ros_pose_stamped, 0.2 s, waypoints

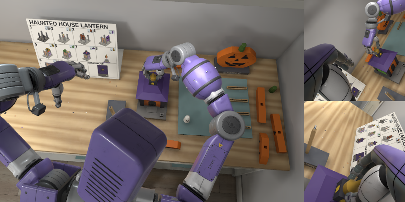R 578 -22 237, 0 -2 -100, 9 100 -2, 19, tips 15 30 124, 24 64 125, 6 64 124, -10 40 59. L 351 180 501, 0 0 -100, -91 42 0, 96, tips 15 12 123, 21 -106 124, 4 -106 125, -13 -107 122. Base. Camera 111 -113 1146, 36 8 -93, 20 -98 0
right_pose: {position: {x: 0.5780, y: -0.0219, z: 0.2371}, orientation: {x: -0.047, y: -0.999, z: 0.010, w: 0.002}}
right_gripper: {position: 0.0193}
right_thumb: {thumb_x: 0.0149, thumb_y: 0.0297, thumb_z: 0.1240}
right_index: {index_x: 0.0242, index_y: 0.0641, index_z: 0.1251}
right_middle: {middle_x: 0.0063, middle_y: 0.0638, middle_z: 0.1243}
right_ring: {ring_x: -0.0098, ring_y: 0.0403, ring_z: 0.0595}
left_pose: {position: {x: 0.3515, y: 0.1802, z: 0.5008}, orientation: {x: 0.538, y: -0.843, z: -0.003, w: 0.000}}
left_gripper: {position: 0.0960}
left_thumb: {thumb_x: 0.0150, thumb_y: 0.0120, thumb_z: 0.1231}
left_index: {index_x: 0.0211, index_y: -0.1057, index_z: 0.1242}
left_middle: {middle_x: 0.0040, middle_y: -0.1062, middle_z: 0.1253}
left_ring: {ring_x: -0.0125, ring_y: -0.1069, ring_z: 0.1215}
base: {forward: 0.0000, left: 0.0000, turn_left: 0.000}

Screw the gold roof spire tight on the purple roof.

right_pose: {position: {x: 0.5778, y: -0.0217, z: 0.2372}, orientation: {x: -0.249, y: -0.968, z: 0.009, w: 0.004}}
right_gripper: {position: 0.0043}
right_thumb: {thumb_x: 0.0169, thumb_y: 0.0476, thumb_z: 0.1190}
right_index: {index_x: 0.0222, index_y: 0.0561, index_z: 0.1231}
right_middle: {middle_x: 0.0053, middle_y: 0.0568, middle_z: 0.1223}
right_ring: {ring_x: -0.0098, ring_y: 0.0413, ring_z: 0.0574}
left_pose: {position: {x: 0.3513, y: 0.1802, z: 0.5010}, orientation: {x: 0.538, y: -0.843, z: -0.003, w: 0.000}}
base: {forward: -0.0002, left: -0.0001, turn_left: 0.000}
